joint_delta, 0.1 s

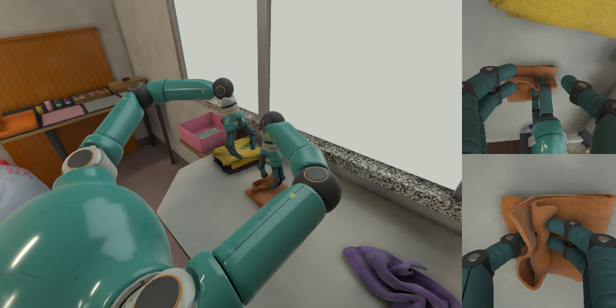R joints 127 34 -79 70 -83 90 -22, 585 21 38, -1 1 -100, -7 -100 -1, 16, tips 0 -17 145, 12 16 146, -12 16 146. L joints 134 72 -86 95 -66 74 47, 575 135 125, 8 -32 -94, 99 -6 10, 51, tips 0 34 145, 12 -33 146, -12 -34 147. Torso joints 273. Base. Camera 105 -405 598, 50 66 -56, 77 -64 -8

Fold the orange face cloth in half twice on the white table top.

R501496500498500500502512t500494501i500506501m500505501 L500500500500500500500501t500501500i500500500m500500500 B500500500
